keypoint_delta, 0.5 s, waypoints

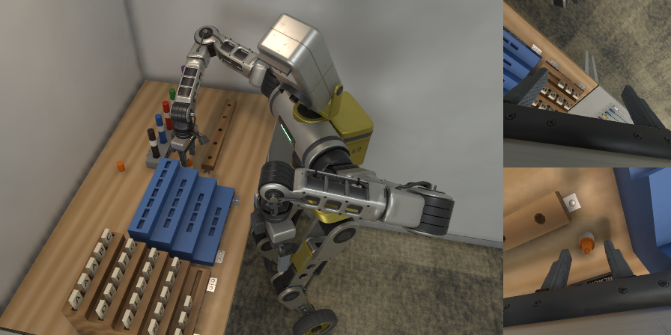R -224 1097 1034, 0 100 0, -36 0 -93, 50. L 45 798 496, 0 100 0, 34 0 -94, 110. Base. Camera 1159, 0 74 67, 100 0 0

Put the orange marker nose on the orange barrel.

R499542502484500454520500546 L499501500 B499500500
